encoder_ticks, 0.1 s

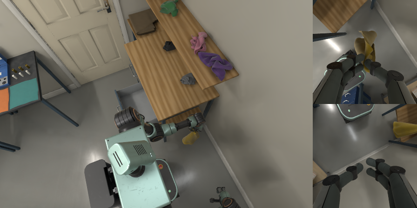R joints -1 18 122 33 -109 -55, 413 -240 952, 13 23 -97, 32 91 26, 5, tips 0 -12 145, 12 11 146, -12 10 146. L joints 15 -3 70 -3 -86 139, 497 214 766, 0 0 -100, 75 -67 0, 0, tips 0 8 146, 12 -8 147, -12 -9 147. Torso joints 807. Base. Camera 138 -121 2148, 10 43 -90, 93 -36 -6
2036,2252,3434,2421,811,1426,5,0,-12,145,12,11,146,-12,10,146,2222,2014,2848,2015,1073,3632,0,0,8,146,12,-8,147,-12,-9,147,807,0,0,2048

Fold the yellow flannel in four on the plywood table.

2036,2253,3434,2421,811,1426,5,0,-12,145,12,11,146,-12,9,146,2222,2014,2849,2015,1072,3632,0,0,-16,132,12,10,138,-12,10,138,807,0,0,2048
